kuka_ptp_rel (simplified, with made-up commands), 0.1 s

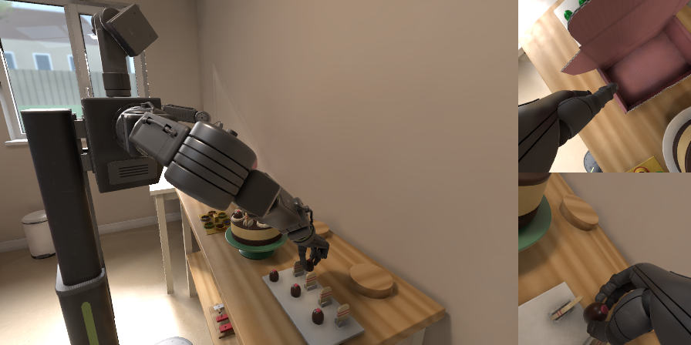R joints 88 92 -125 115 40 -25 47, 405 -405 60, 0 -1 -100, 99 12 0, 21, tips 13 22 104, 20 57 105, 5 55 105, -8 34 51, -18 34 46. L joints 112 72 -118 107 101 -76 117, 454 305 211, -6 -71 -71, -7 -70 71, 11, tips 58 -74 73, 25 -94 100, 5 -101 106, -16 -95 100, -35 -81 87. Torso joints 811. Base. Camera -48 -823 486, 55 79 -27, 82 -57 0

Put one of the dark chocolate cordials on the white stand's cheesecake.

R: PTP_REL {A1 0.97, A2 2.05, A3 3.62, A4 1.94, A5 5.22, A6 -3.77, A7 -4.58}
R: GRIP(6.3)
L: PTP_REL {A1 -0.02, A2 -0.04, A3 0.00, A4 -0.05, A5 0.02, A6 0.01, A7 -0.01}
L: GRIP(10.8)
